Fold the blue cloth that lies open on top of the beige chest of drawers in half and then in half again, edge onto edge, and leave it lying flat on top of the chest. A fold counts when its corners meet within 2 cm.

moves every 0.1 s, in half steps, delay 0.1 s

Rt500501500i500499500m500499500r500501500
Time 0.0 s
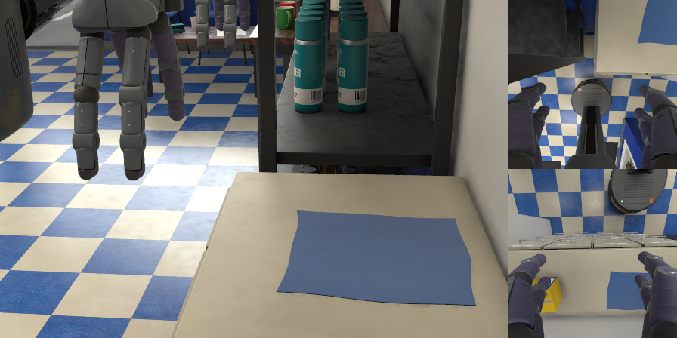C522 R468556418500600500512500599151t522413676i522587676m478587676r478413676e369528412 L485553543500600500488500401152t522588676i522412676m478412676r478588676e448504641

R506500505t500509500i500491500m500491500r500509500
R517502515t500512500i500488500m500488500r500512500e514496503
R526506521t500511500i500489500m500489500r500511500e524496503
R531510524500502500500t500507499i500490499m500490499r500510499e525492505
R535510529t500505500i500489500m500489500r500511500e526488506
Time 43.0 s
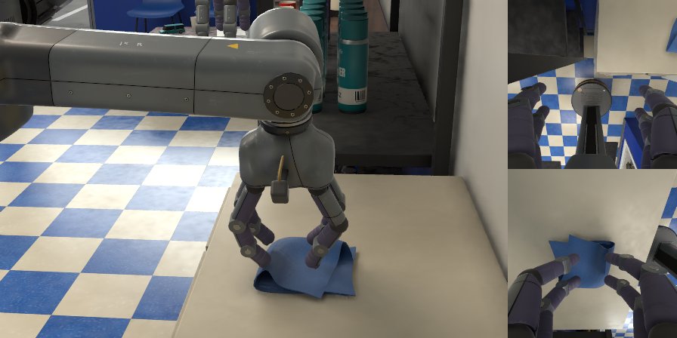C522 R509602443503597523401500511039t522471675i522529675m478528676r478472676e401534419 L485553543500600500488500401152t522588676i522412676m478412676r478588676e448504641

R539494490520500498500t500505499i500493498m500493498r500507498
R542510490519500499500t500512497i500484495m500483495r500516495
R539520493520500501500t500501500i500498500m500497500r500502500
R525528495516502501500t500496501i500506502m500507502r500493502
R512532496510502500500t500494502i500509503
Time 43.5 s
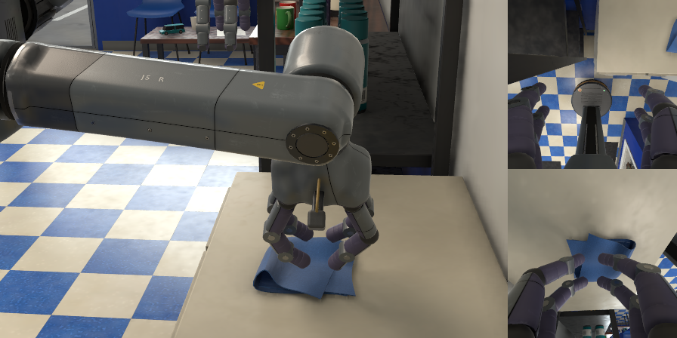C522 R518604441502591540401497511029t522475675i522523674m478521675r478478674e411539424 L486553543500600500488500401152t522588676i522412676m478412676r478588676e448504641

R503528498t500497501
R500520500
R500510500
R500506500
hold
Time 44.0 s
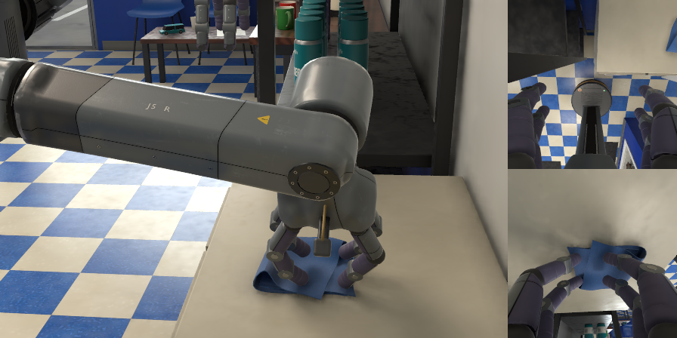C522 R519608441503591542401497512035t522473676i522527675m478527676r478472675e412541424 L485553543500600500488500401152t522588676i522412676m478412676r478588676e448504640

Ri500500501
Ri500500501
Rt500503500i500497501m500497500r500503500
R503506501t500510500i500490500m500490500r500511500
R504506499t500507498i500490497m500490497r500510497
R506506498501500502500t500514495i500478492m500479492r500521492
R507506500t500520491i500470487m500472487r500528487
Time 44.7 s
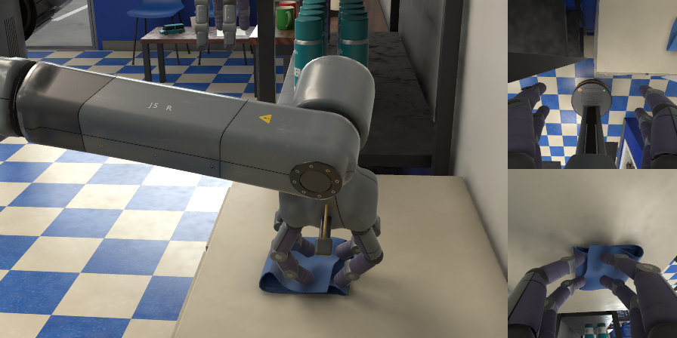C522 R520608441502591542401497512020t522481674i522519674m478518674r478482674e413541425 L485553543500600500488500401152t522588676i522412676m478412676r478588676e448504641

R507504500t500517494i500476490m500478491r500522491
R506502498t500515494i500479491
R504502499498500501500i500478491m500485494
R504504499499500503500t500515494m500484493r500515493
R504504499t500514495i500479491m500486494r500514494
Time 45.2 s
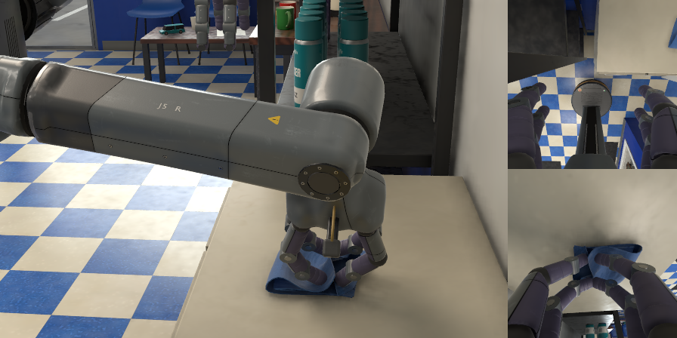C522 R521608441501591542401496512007t522486673i522513673m478507671r478493670e416542427 L485553543500600500488500401152t522588676i522412676m478412676r478588676e448504640

Rt500513495i500481492m500487495r500513495
Rt500511496i500483493m500490496r500511496
Rt500509497i500486496m500493498r500507498
Rt500507497i500488496m500495498r500505498
R504506499t500502499i500495498m500501500r500499500
R506506498501500502500t500492501i500507501m500513503r500487503
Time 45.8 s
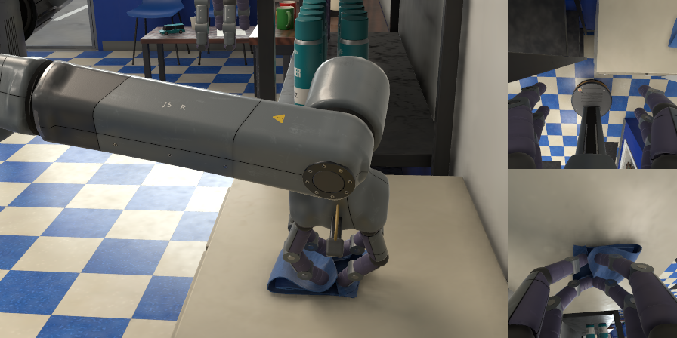C522 R522608440501591542401495512008t522486675i522513674m478508672r478492672e417542427 L485553543500600500488500401152t522588676i522412676m478412676r478588676e448504640

R506506498t500486501i500516502m500521503r500480503
R507506500t500485501i500517502m500519503r500481503
R507506500t500486502i500516502
R504506499t500489502i500512502
R504506499t501490502i500509502
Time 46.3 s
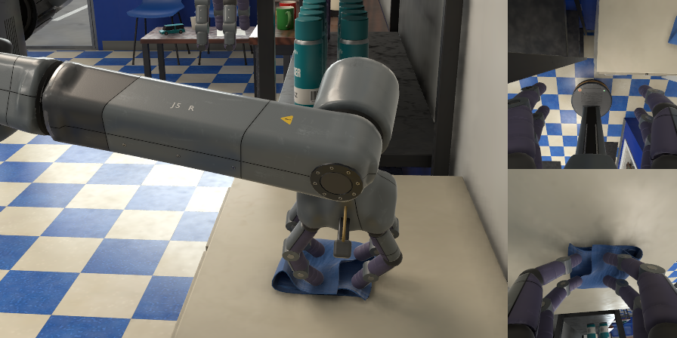C522 R524608440500590543401495512039t522472675i522530675m478529676r478471676e419542429 L485553543500600500488500401152t522588676i522412676m478412676r478588676e448504641

R506508498499500503500
R506508498t501495501i500502500m500499500r500501500
R507508500t500504499i500492498m500493498r500507498
R506510498t500509498i500484496m500486496r500514496
R506508498t500513497i500478494m500481494r500519494
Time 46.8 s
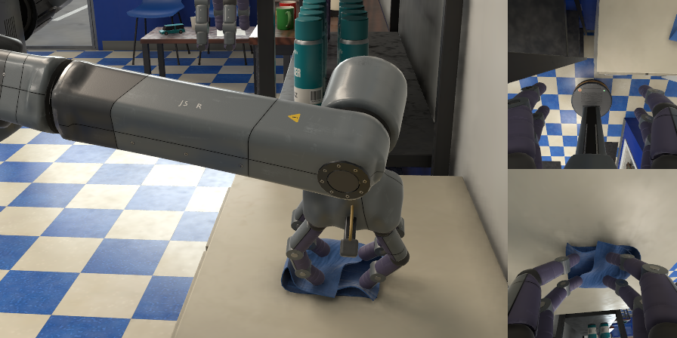C522 R525609440500591542401494512034t522474674i522527674m478522674r478477674e421543431 L485553543500600500488500401152t522588676i522412676m478412676r478588676e448504641

Rt500509498i500485496m500488496r500512496
R500502500500500500500t500504500i500495499m500496500r500504500
R496488501501500497500t500500502i500502502m500502503r500497503
R491472501499500496500t500499502i500504503m500505503r500495503
R476456504493500493500m500504502r500496502
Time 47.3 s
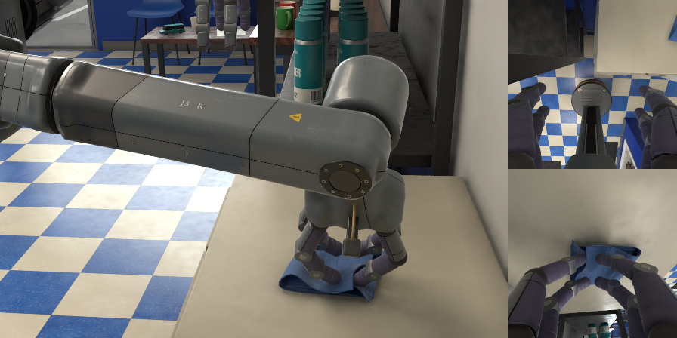C522 R525606440501591542401496512016t522481674i522516673m478514673r478485673e419542430 L485553543500600500488500401152t522588676i522412676m478412676r478588676e448504640

R461452507488500494500t500489502i500513503m500516503r500485503
R455464509488500496500
R459480507491498501500
R478492503
R496500501500500500500i500502500
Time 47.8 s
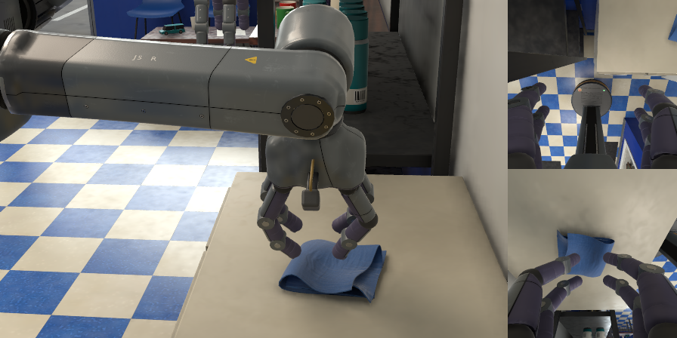C522 R516598441504594534401500511039t522471676i522528676m478529676r478471676e407536422 L485553543500600500488500401152t522588676i522412676m478412676r478588676e448504641

R500502500500500500500e500494500
R500500500e504494502
Re504496502
hold
hold
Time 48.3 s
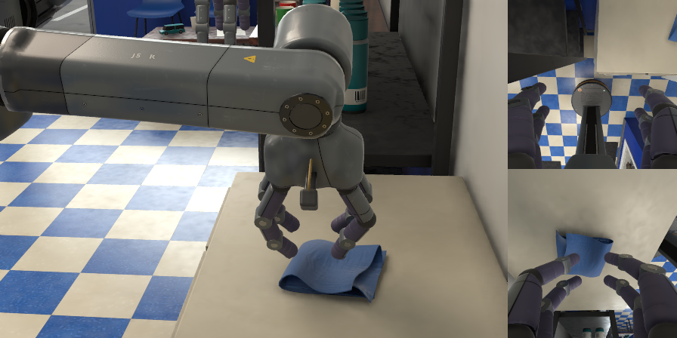C522 R516599441504594534401500511040t522470676i522530676m478529676r478471676e407535422 L485553543500600500488500401152t522588676i522412676m478412676r478588676e448504641

R501500504488510496500
R500500510475518493500
R499498513475518493500
R502500510481514494500
R505506507482510495500
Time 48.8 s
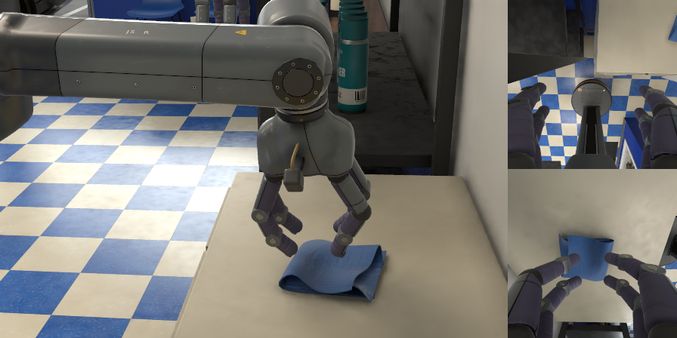C522 R516599443512598517403508523040t522470676i522530676m478529676r478471676e403532421 L485553543500600500488500401152t522588676i522412676m478412676r478588676e448504641

R503508505482510495500
R505510507479514495500
R506514508477516494500
R507520507481510496500
R507522503488504501500
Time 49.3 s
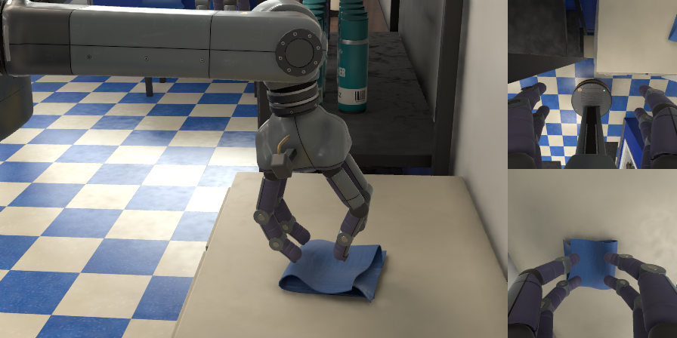C522 R518603444518598497407518532040t522470676i522530676m478529676r478471676e404529422 L485553543500600500488500401152t522588676i522412676m478412676r478588676e448504641

R506524498
R509520496498500501500
R509516496
R506512498
R504510499
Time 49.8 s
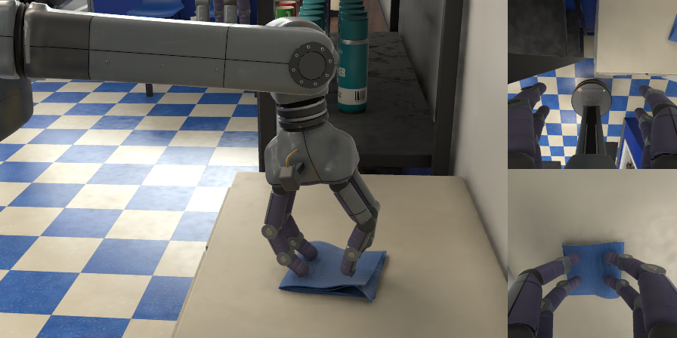C522 R520608443516598494407517532040t522470676i522530676m478529676r478471676e407530423 L485553543500600500488500401152t522588676i522412676m478412676r478588676e448504641

R503508501
R502506499
hold
hold
hold
R500492500
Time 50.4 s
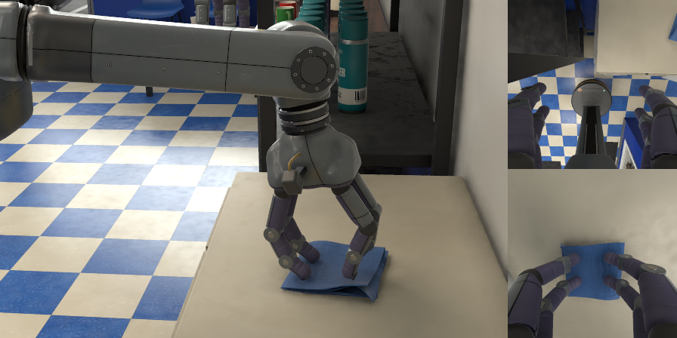C522 R521608443516599495407517532040t522470676i522529676m478529676r478471676e408530423 L485553543500600500488500401152t522588676i522412676m478412676r478588676e448504641

R499478498500500500500
R501472497503500501500
R502470499507500500500
R504472499513498501500e498494501
R505476497518498502500
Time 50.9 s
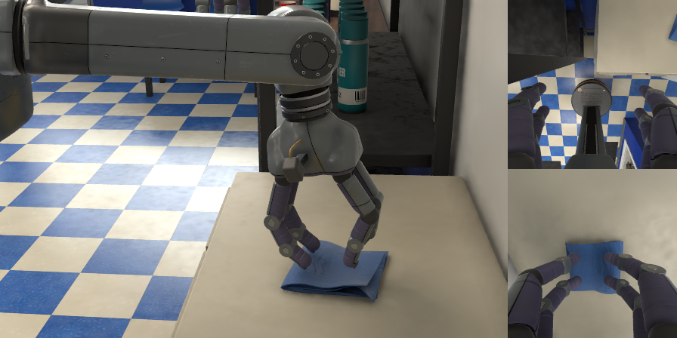C522 R521602443516599498407516532040t522470676i522529676m478529676r478471676e407529423 L485553543500600500488500401152t522588676i522412676m478412676r478588676e448504641

R507478495525498505500
R508482494529498504500
R508486494527498503500
R507490495523498501500
R503492498521498502500
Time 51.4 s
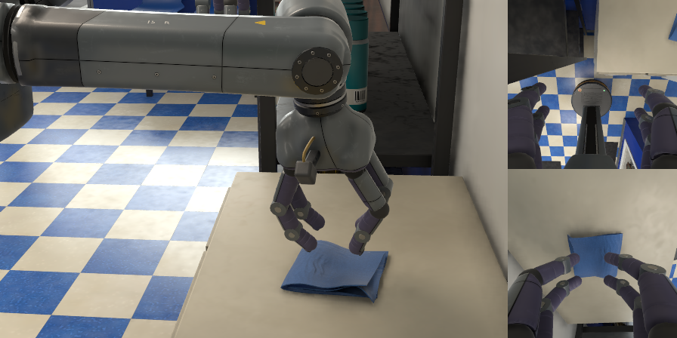C522 R523597442512597522405505532040t522470676i522529676m478529676r478471676e409532424 L485553542500600500488500401152t522588676i522412676m478412676r478588676e448504641

R503494498518498502500
R503496498511500502500
hold
hold
hold
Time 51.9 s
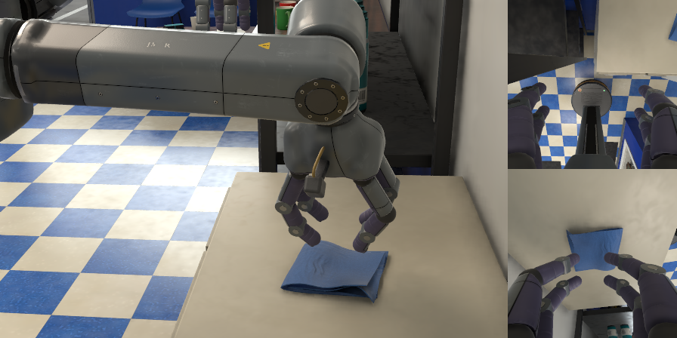C522 R524596442511594532405500532040t522470676i522529676m478529676r478471676e410534424 L485553543500600500488500401152t522588676i522412676m478412676r478588676e448504641

R498500501
R499502498498500501500
R492508488488498504500
R487512482476496507500
R490516490470494509500
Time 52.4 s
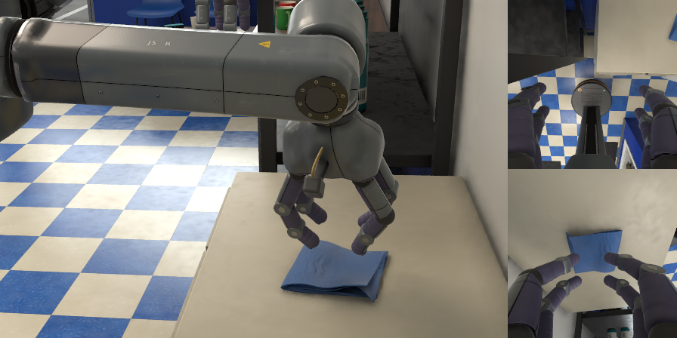C522 R522597440509596526405500531040t522470676i522529676m478529676r478471676e411533425 L485553542500600500488500401152t522588676i522412676m478412676r478588676e448504641

R497520499470496509500
R501526504472496509500
R501528504476496507500
R499526503483498504500
R499524503492498503500
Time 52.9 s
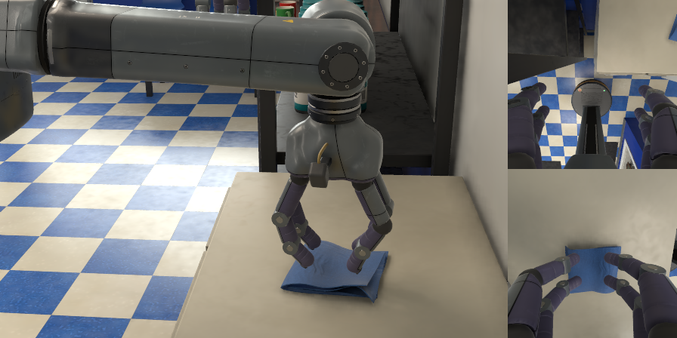C522 R521604439501600502404500527040t522470676i522529676m478529676r478471676e416530429 L486553543500600500488500401152t522588676i522412676m478412676r478588676e448504641

R502522503
R506518505
R506514505
R503512505
R501508504
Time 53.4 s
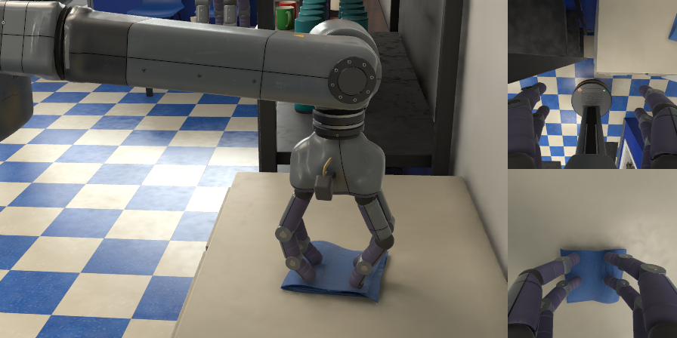C522 R522609440500600500404500527040t522470676i522529676m478529676r478471676e418532430 L485553543500600500488500401152t522588676i522412676m478412676r478588676e448504641

R501504502
R500504500
hold
hold
R500492500t500496500i500505500m500505500r500495500
R500478500t500487500i500515500m500515500r500487500e496488501
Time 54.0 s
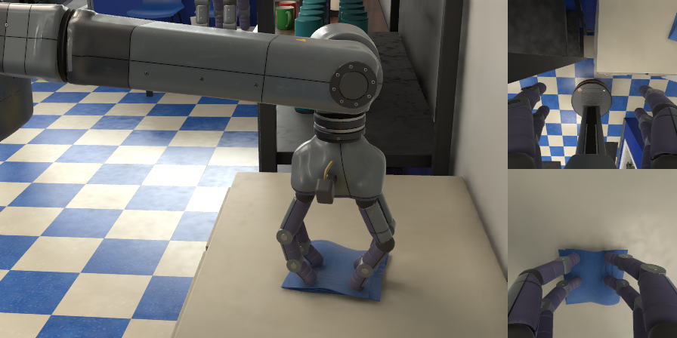C522 R523610440499600500404499527040t522470676i522530676m478529676r478471676e418532430 L485553543500600500488500401152t522588676i522412676m478412676r478588676e448504641

R497460499t500486500i500516500m500519500r500486500e493480500
R492446498i500510500m500511500e489478498
R486438497m500503500r500495500e485476496
R481436496
R475436495
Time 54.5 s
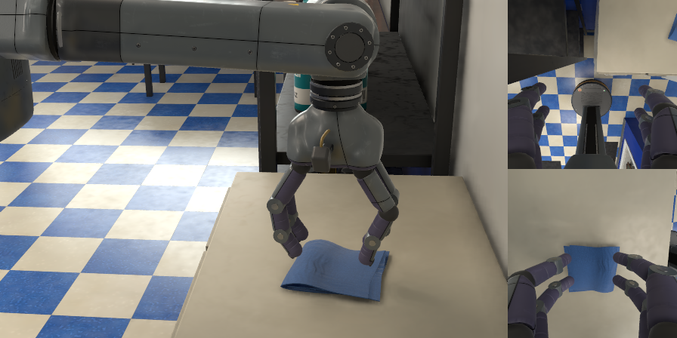C522 R521597440500600500404500527070t522456676i522544676m478545676r478456676e414526429 L485553543500600500488500401152t522588676i522412676m478412676r478588676e448504641

R469436494
R462434490
R460436491
R472460495
hold
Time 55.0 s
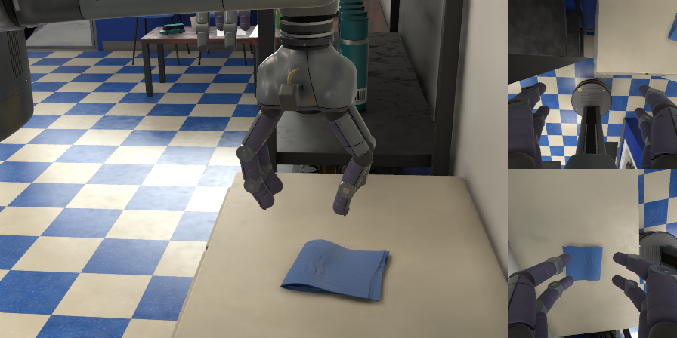C522 R511579438501600500404501527070t522456676i522544676m478545676r478456676e406522425 L485553543500600500488500401152t522588676i522412676m478412676r478588676e448504641

hold
hold
hold
R498498501
R498496501
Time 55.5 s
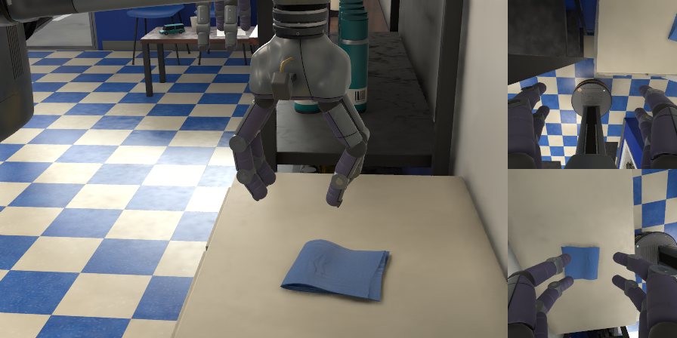C522 R511579438500600500404500527070t522456676i522544676m478545676r478456676e406522425 L485553543500600500488500401152t522588676i522412676m478412676r478588676e448504641

hold
hold
R498500501
hold
hold
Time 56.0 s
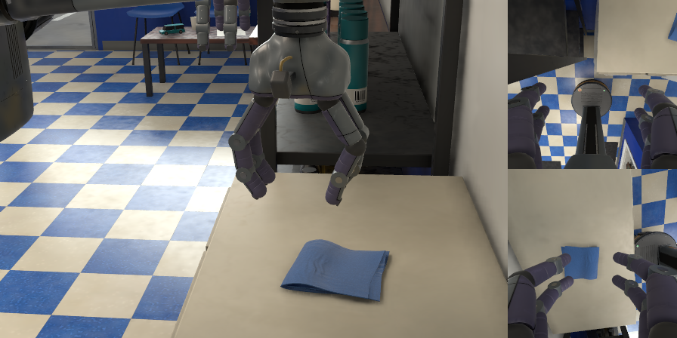C522 R511579438500600500404500527070t522456676i522544676m478545676r478456676e406521425 L485553543500600500488500401152t522588676i522412676m478412676r478588676e448504641

Rt500492500i500508500m500508500r500491500
Rt500483500i500517500m500516500r500483500
Rt500481500i500519500m500519500r500480500
hold
hold
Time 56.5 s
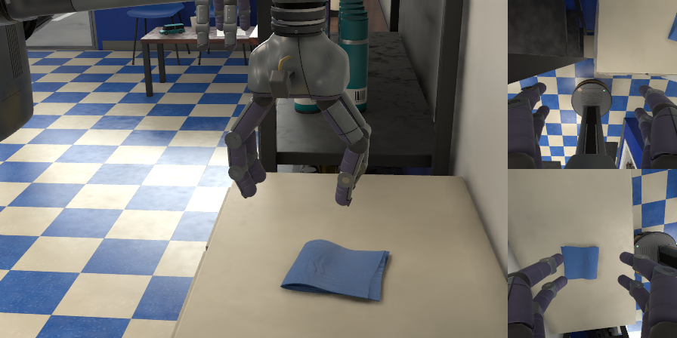C522 R511579438500600500404500527105t522437676i522561676m478561676r478438676e406521425 L485553543500600500488500401152t522588676i522412676m478412676r478588676e448504641

hold
hold
Ri500501500m500501500
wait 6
R502500499
hold
hold
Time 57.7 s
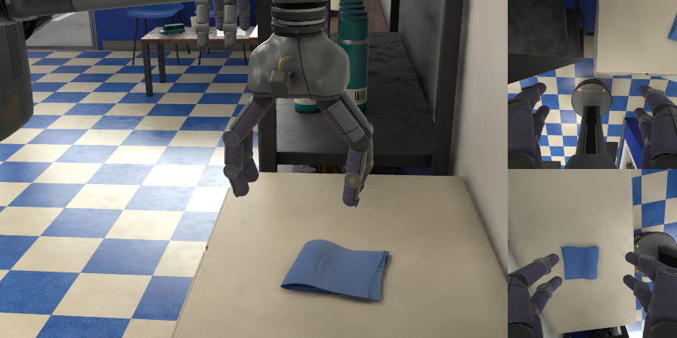C522 R511579438500600500404500527111t522435676i522565676m478565676r478434676e406521425 L485553543500600500488500401152t522588676i522412676m478412676r478588676e448504641

hold
R505506504500512500500t500491500i500509500m500509500r500492500
R509512506500522500500t500488500i500513500m500513500r500487500
R511512505500522500500t500489500i500511500
R509510503500520500500
